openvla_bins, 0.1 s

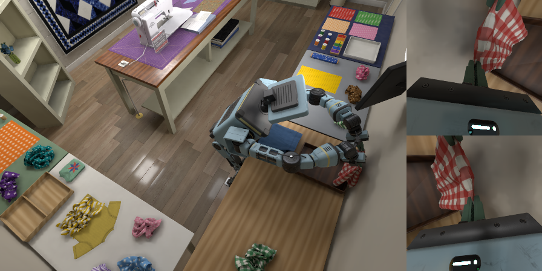R 941 176 1379, 69 48 54, 63 -4 -78, 3. L 996 86 1438, 49 82 31, -70 15 70, 4. Base. Camera 1576, -8 -56 -82

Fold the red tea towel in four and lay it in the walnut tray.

125 128 132 130 128 129 1 125 128 132 129 128 130 0 128 128 128
